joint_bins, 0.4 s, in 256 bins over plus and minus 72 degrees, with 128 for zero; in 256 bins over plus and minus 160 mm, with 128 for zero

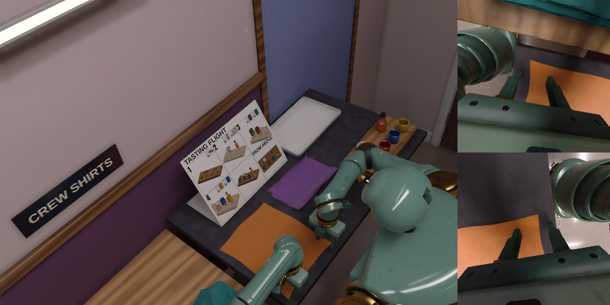R joints 80 25 -83 127 -149 124 146, 348 -62 28, 1 0 -100, -100 1 -1, 49. L joints 81 44 -82 136 115 -118 39, 345 151 27, -1 0 -100, 100 -2 -1, 49. Torso joints 266. Base. Camera -54 662 1276, 54 -48 -69, -74 -66 -12

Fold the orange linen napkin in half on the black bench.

125 128 125 127 125 125 128 113 123 128 128 127 121 130 125 113 128 128 128 128
